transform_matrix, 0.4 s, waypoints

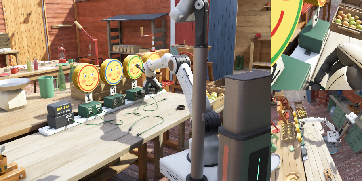R 865 -162 46, 33 27 -91, 35 -93 -15, 0, tips 25 51 154, 26 77 157, 10 64 89, -14 61 80, -31 59 72. Base. Camera -825 866 609, 84 -47 -26, -50 -87 -3
matrix: 0.878 0.348 0.327 0.865 0.267 -0.926 0.267 -0.162 0.396 -0.147 -0.906 0.046; gripper: 0.000; thumb: 0.025 0.051 0.154; index: 0.026 0.077 0.157; middle: 0.010 0.064 0.089; ring: -0.014 0.061 0.080; little: -0.031 0.059 0.072
base: 0.000 0.000 0.000

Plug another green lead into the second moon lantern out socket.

matrix: 0.891 0.304 0.339 0.871 0.225 -0.941 0.252 -0.159 0.395 -0.148 -0.907 0.046; thumb: 0.028 0.069 0.146; index: 0.030 0.060 0.147; ring: -0.014 0.060 0.080; little: -0.031 0.060 0.072
